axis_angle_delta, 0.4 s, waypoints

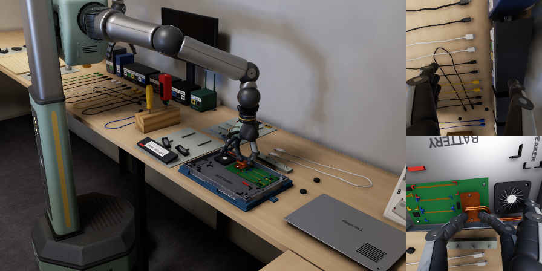R 409 -722 825, 0 -1 -100, -21 98 -1, 17, tips 0 -21 145, 23 91 139, 0 14 147, -23 91 139. L 357 377 965, 0 0 -100, 100 0 0, 126, tips 0 76 145, 23 -74 147, 0 -74 147, -23 -74 147. Base. Camera -400 -1792 1532, 46 78 -42, 87 -50 2

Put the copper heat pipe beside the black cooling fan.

right position: 0.0 0.0 0.0; gripper: 2.4; thumb: 0.0 0.0 -0.1; index: 0.0 1.3 -1.0; middle: 0.0 0.6 0.0; ring: 0.0 0.7 -0.6
left position: 0.0 0.0 0.0
base: 0.0 0.0 0.0
